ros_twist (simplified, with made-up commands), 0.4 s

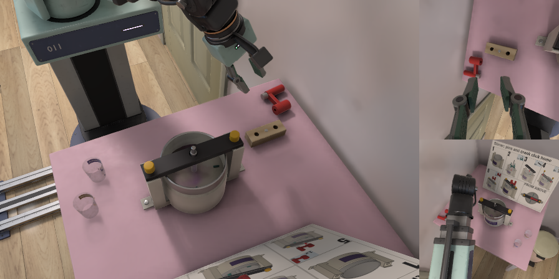R 512 283 1008, 13 43 -90, 26 -89 -38, 34. Camera 892 12 1479, -49 24 -84, 41 91 3

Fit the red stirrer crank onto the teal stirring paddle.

twist: {linear: {x: -0.031, y: 0.070, z: -0.059}, angular: {x: -0.20, y: -0.20, z: 0.64}}
gripper: {position: 0.034}
